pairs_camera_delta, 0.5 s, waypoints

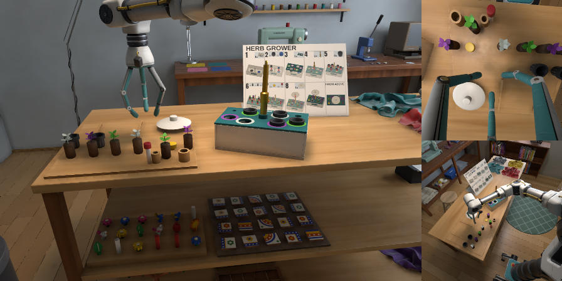R -207 -92 944, 2 91 41, -94 -12 32, 55, tips 0 -34 200, 29 17 199, -29 17 199. Base. Camera 408, -2 -91 -41

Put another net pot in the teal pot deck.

position x=-150 y=+42 z=-23 rotation rx=-0.1 ry=-0.1 rz=+0.2 grip=+1 thumb thumb_x=+0 thumb_y=+0 thumb_z=+0 index index_x=+0 index_y=+0 index_z=+0 middle middle_x=+0 middle_y=+0 middle_z=+0
